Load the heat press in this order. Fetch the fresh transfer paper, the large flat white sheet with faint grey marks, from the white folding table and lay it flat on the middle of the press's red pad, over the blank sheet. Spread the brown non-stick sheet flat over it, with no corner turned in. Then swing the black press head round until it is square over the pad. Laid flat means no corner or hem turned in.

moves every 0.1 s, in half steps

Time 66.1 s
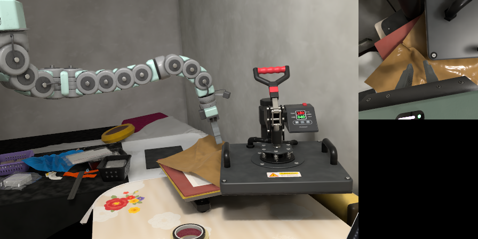C514 R532615607522597504505503400030e461540596

R553528515500484484500
R539536507
R523544504501498496500
R510546501
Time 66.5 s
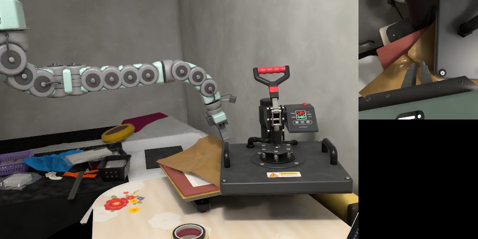C514 R540622609528596506512502401008e466540595

R501546498
R501538498
R502530501
R502516501
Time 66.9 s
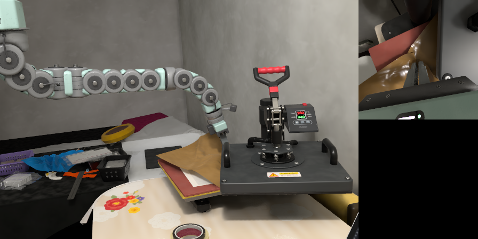C514 R540630609528596506512502401006e467545593

R502502501
R502480501
R499460502
R489444501
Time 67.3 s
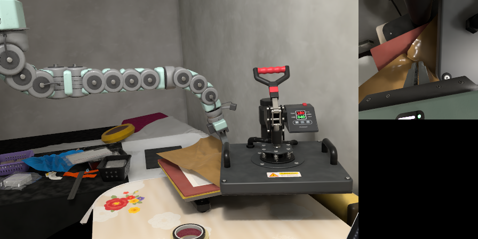C514 R540627609528596506512503401006e467543594

R473438498499502504524e474460520
R448446489497506513500e474456517
R431458482496508520500
R431472479497508521500
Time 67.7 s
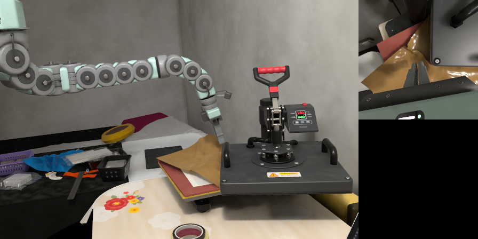C514 R531615607522597505509503400006e461535597

R443484483497508519500
R467492490497506513500
hold
R498500499
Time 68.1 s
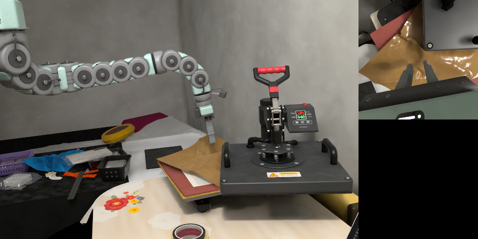C514 R524613605514599503505502400030e459533598

R500500497500500503500
hold
R500500500
hold
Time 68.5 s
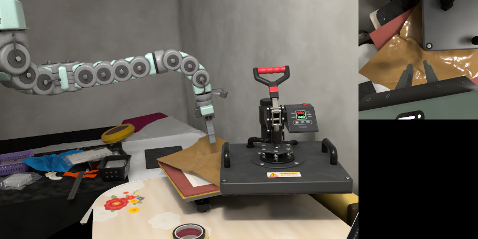C514 R524613604513599503505502400030e460532597

hold
hold
R499506492499500504522
R499512480498500509500
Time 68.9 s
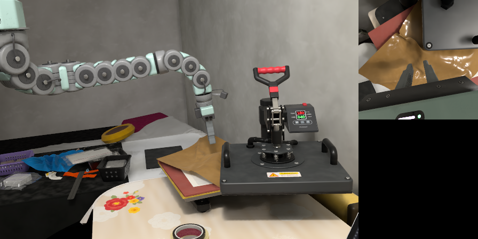C514 R524614603511599502505501400030e461532597

R501520469496500510500
R498528469498500511500
R497534473498500509500
R499536480499500504500
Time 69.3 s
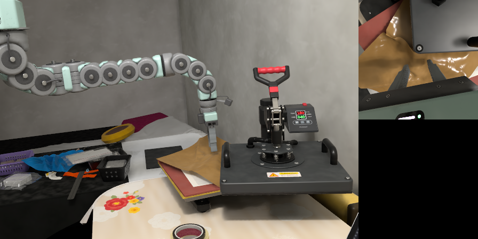C514 R524620597504600500505499400052e466534592

R499538492500500503500
R502538494
R503536497
R499536502
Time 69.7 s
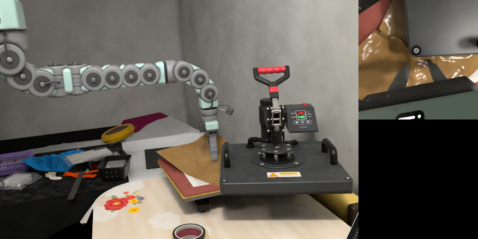C514 R523627596503600500505500400052e468539589

R502532501
R503528500
R501522498
R499516502
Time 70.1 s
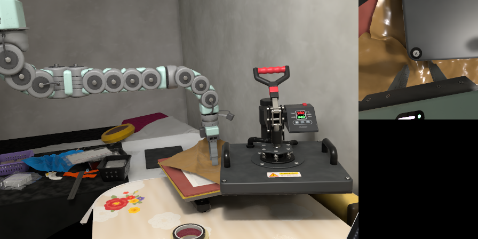C514 R524632596504600500505500400052e469543588

R499510502
R497508500500500500540
R496508499500500500540
R496508499500500500540
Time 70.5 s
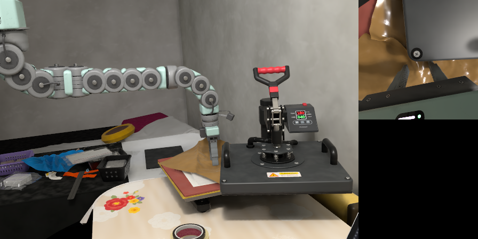C514 R524632597504600500505500400058e469543588

R496508499500500500540
R496508499500500500535
hold
hold
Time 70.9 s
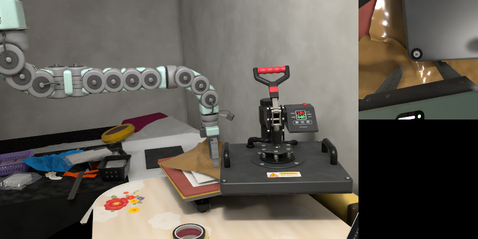C514 R524632596504600500505500400094e469543588

hold
hold
hold
hold
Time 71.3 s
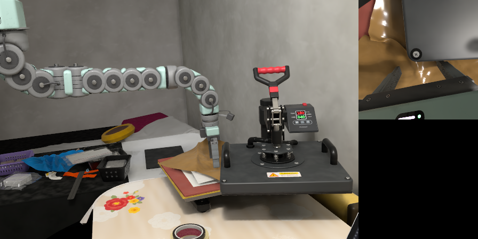C514 R524632596504600500505500400097e469543588

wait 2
R494510500
hold
R491510498499504502500
R490508494499512502500
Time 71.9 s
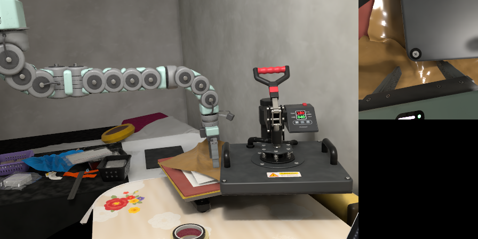C514 R524632596504600500502500400098e468543588

R487508491500518503500
R485508487499524502500
R483508483499526502500
R482508484500526503500
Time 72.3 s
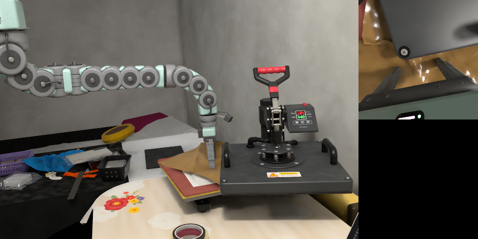C514 R522632594503600500486500401098e467541589

R483508483500526503500
R482508484499526502500
R482508487499526502500
R483508486500526500500
